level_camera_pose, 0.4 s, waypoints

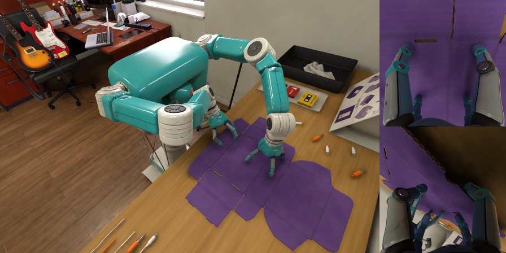R 127 633 510, 46 78 -42, 68 0 74, 76, tips 0 -45 123, 45 0 123, 0 45 123, -45 0 123. L 266 660 410, 0 100 0, 100 0 3, 126, tips 0 74 122, 74 0 122, 0 -73 123, -73 0 123. Base. Camera 672, -4 73 68, 100 6 0
R532658377546578458568500574076t500500500i500500500m500500500r500500500 L566665353500600500600500503126t500500500i500500500m500500500r500500500 B500500500

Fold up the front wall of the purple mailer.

R532654377547577457567500574076t500501500i501500500 L566671353498600500600502503119t500488504i484500505m500509503r505500503
